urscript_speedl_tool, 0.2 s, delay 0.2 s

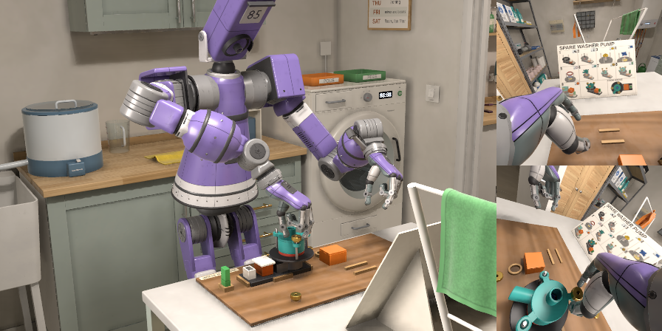R 102 536 1440, -1 100 0, 92 1 -38, 18, tips 15 24 124, 15 70 125, 6 43 74, -10 40 66. L 329 502 1568, -34 88 -33, -71 0 71, 23, tips 15 -20 125, 15 -73 126, 7 -43 74, -10 -40 66. Base. Camera 665, -1 24 97, 100 3 0

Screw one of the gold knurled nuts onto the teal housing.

speedl(in_tool([0.000, 0.005, -0.002, 0.02, 0.00, -0.85]), a=5) # right
rq_move(208) # right
set_thumb([0.000, 0.000, 0.000]) # right
set_index([0.000, 0.000, 0.000]) # right
set_middle([0.000, 0.000, 0.000]) # right
set_ring([0.000, 0.000, 0.000]) # right
speedl(in_tool([0.000, 0.000, 0.000, 0.00, 0.00, 0.00]), a=5) # left
rq_move(194) # left
set_thumb([0.000, 0.000, 0.000]) # left
set_index([0.000, 0.000, 0.000]) # left
set_middle([0.000, 0.000, 0.000]) # left
set_ring([0.000, 0.000, 0.000]) # left
set_base([0.000, 0.000, 0.00])
